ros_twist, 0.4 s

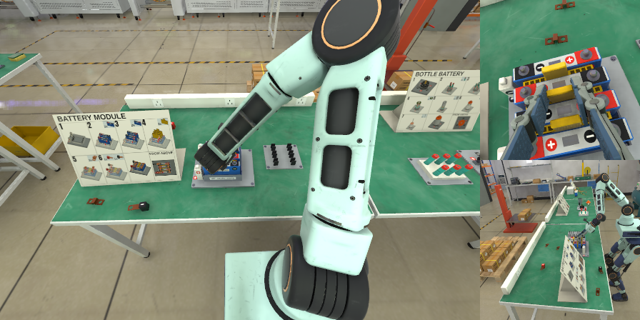R 491 185 932, 71 -2 -70, -2 -100 1, 35. Base. Camera -5 132 1488, 62 -3 -78, -4 -100 0

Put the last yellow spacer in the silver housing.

twist: {linear: {x: 0.000, y: 0.000, z: 0.003}, angular: {x: 0.00, y: 0.00, z: 0.00}}
gripper: {position: 0.045}
cmd_vel: {linear: {x: 0.000, y: 0.000}, angular: {z: 0.000}}
